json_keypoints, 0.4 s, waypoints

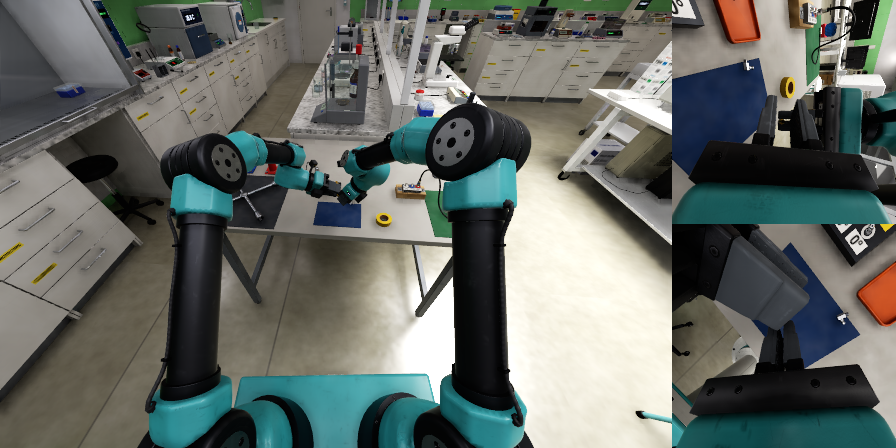R 696 -39 932, 22 49 -84, 80 -58 -12, 5. L 729 -10 952, 12 -89 -45, -35 -46 81, 20. Camera 49 -1 1500, 68 -1 -74, -2 -100 0
{"right": {"points": [669.0, -97.6, 1033.6, 686.0, -32.0, 933.9, 705.8, -46.3, 930.9]}, "left": {"points": [715.2, 96.7, 1005.9, 722.4, -18.7, 968.0, 736.4, -0.3, 935.7]}}

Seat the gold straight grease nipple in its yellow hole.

{"right": {"points": [669.0, -97.7, 1033.6, 687.8, -33.4, 933.6, 704.0, -45.1, 931.1]}, "left": {"points": [712.8, 94.5, 1003.4, 723.4, -16.3, 957.4, 730.4, -7.1, 941.1]}}
